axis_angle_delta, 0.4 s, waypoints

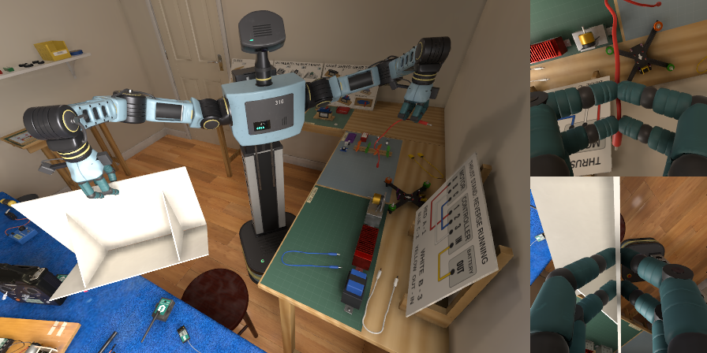R 405 -547 392, -17 0 -99, -99 0 17, 0, tips 19 -6 130, 19 6 130, -19 6 130, -19 -6 130. L 409 399 390, 0 0 -100, -50 86 0, 0, tips 19 5 110, 19 -7 110, -19 -7 110, -19 7 110. Base. Camera 1009 -254 800, -76 18 -62, 29 96 -8

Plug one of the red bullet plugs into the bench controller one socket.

right position: 0.0 -0.2 0.0; rotation: 0.97 -0.24 -0.09 0.1; thumb: 0.0 2.6 -1.6; index: 0.0 -4.2 -4.3; middle: 0.0 -4.2 -4.2; ring: 0.0 4.1 -3.8
left position: 0.0 -0.2 0.1; rotation: 0.64 -0.70 -0.32 0.1; thumb: 0.0 -0.5 -0.4; index: 0.0 0.7 -0.5; middle: 0.0 0.6 -0.5; ring: 0.0 -0.6 -0.5
base: 0.0 0.0 0.0
